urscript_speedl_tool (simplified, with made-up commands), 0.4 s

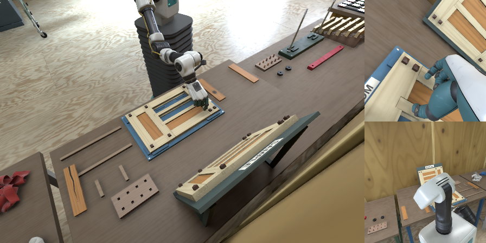R 51 682 637, -1 100 1, 59 1 -81, 36, tips 15 12 124, 14 81 125, 6 44 67, -10 42 59, -22 41 54. Base. Camera 1560, -5 79 61, 100 6 0

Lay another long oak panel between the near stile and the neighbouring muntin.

speedl(in_tool([0.001, -0.002, -0.021, 0.00, 0.00, 0.00]), a=5)
rq_move(160)
set_thumb([0.000, 0.000, 0.000])
set_index([0.003, 0.000, 0.003])
set_middle([0.000, 0.000, 0.014])
set_ring([0.000, -0.001, 0.009])
set_little([-0.001, -0.002, 0.011])
set_base([0.000, 0.000, 0.000])
